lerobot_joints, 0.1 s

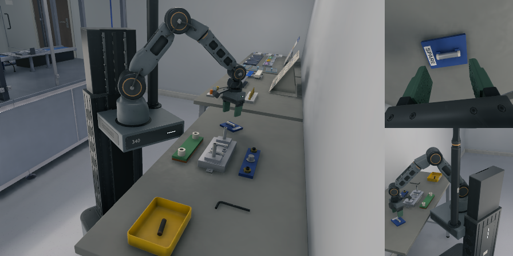R joints -64 29 103 0 47 152, 261 410 83, 0 0 -100, -100 -4 0, 62. Torso joints 500. Base. Camera 1076 -477 520, -71 57 -41, 60 79 6
{"j1.pos": -63.9, "j2.pos": 28.9, "j3.pos": 103.4, "j4.pos": -0.1, "j5.pos": 47.5, "j6.pos": 151.9, "grip.pos": 66, "t1.pos": 500.4, "forward.pos": 0.0, "left.pos": 0.0, "turn_left.pos": 0.0}

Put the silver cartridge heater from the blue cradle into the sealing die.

{"j1.pos": -63.8, "j2.pos": 29.6, "j3.pos": 103.3, "j4.pos": 0.0, "j5.pos": 46.8, "j6.pos": 151.7, "grip.pos": 66, "t1.pos": 500.3, "forward.pos": -0.2, "left.pos": 0.0, "turn_left.pos": 0.0}
